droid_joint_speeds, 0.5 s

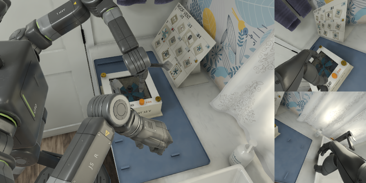R joints 119 59 -97 121 79 -80 62, 437 -227 266, 0 0 -100, 100 0 0, 38, tips 16 20 125, 24 74 125, 6 73 125, -10 40 66, -21 40 59. L joints 119 10 -113 90 100 -106 149, 456 90 204, 0 0 -100, -21 -98 0, 62, tips 15 -8 125, 24 -85 125, 6 -85 126, -10 -40 66, -22 -39 60. Torso joints 347. Base. Camera 354 -525 822, 9 67 -74, 99 -12 2

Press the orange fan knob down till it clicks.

[0.00, 0.00, 0.00, 0.00, 0.00, 0.00, 0.00, 0.59, 0.000, 0.000, 0.000, 0.000, 0.000, 0.000, 0.000, 0.000, 0.000, 0.000, 0.000, 0.000, 0.000, 0.000, 0.000, 0.14, -0.02, -0.04, -0.04, 0.11, 0.00, -0.08, 0.36, 0.000, 0.000, 0.000, 0.000, 0.000, 0.000, 0.000, 0.000, 0.000, 0.000, 0.000, 0.000, 0.000, 0.000, 0.000, 0.000, 0.000, 0.000, 0.000]
